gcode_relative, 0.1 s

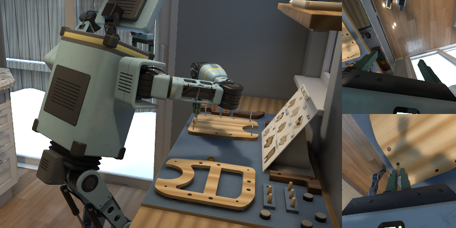R 454 -191 96, 0 0 -100, 26 -97 0, 10. L 404 154 313, 0 0 -100, 0 100 0, 110. Base. Camera -834 -1191 638, 70 63 -33, 68 -73 5

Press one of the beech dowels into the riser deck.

T1 G91 G1 X0.1 Y0.2 Z-3.0 A0.0 B0.0 C0.0 S0.1
